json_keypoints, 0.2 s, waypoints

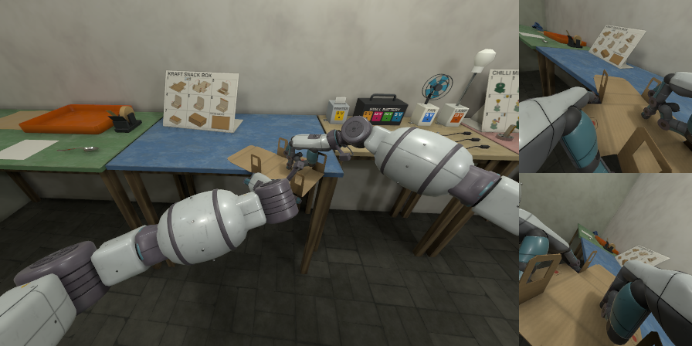R 890 -148 816, 19 31 -93, 46 81 36, 0, tips 30 54 100, 25 62 154, 8 54 93. L 801 -81 775, 52 -47 -71, -65 -76 3, 119, tips 22 29 143, 29 -145 144, 6 -146 145. Base. Head -2 36. Camera 266 -4 1238, 81 -3 -59, -4 -100 0
{"right": {"points": [867.0, -185.5, 927.7, 885.1, -156.3, 812.3, 894.3, -140.1, 819.6], "thumb": [30.1, 54.2, 99.9], "index": [25.4, 62.3, 154.4], "middle": [8.2, 54.4, 93.2]}, "left": {"points": [738.0, -24.8, 860.2, 755.5, -134.2, 776.8, 845.9, -28.7, 773.1], "thumb": [21.6, 29.2, 142.8], "index": [29.5, -144.7, 144.2], "middle": [6.1, -145.7, 144.6]}, "base": [0.0, 0.0, 0.000], "head": [-0.042, 0.628]}

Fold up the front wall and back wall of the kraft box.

{"right": {"points": [867.1, -184.4, 923.3, 884.8, -155.5, 807.7, 894.1, -139.3, 814.9], "thumb": [30.3, 54.3, 99.3], "index": [23.4, 68.8, 155.2], "middle": [8.1, 54.4, 93.9]}, "left": {"points": [747.9, -33.3, 855.4, 765.2, -142.2, 771.6, 855.6, -37.6, 768.4], "thumb": [21.7, 29.4, 142.7], "index": [30.3, -144.7, 145.1], "middle": [6.1, -145.7, 144.5]}, "base": [0.7, -0.2, 0.000], "head": [-0.049, 0.629]}
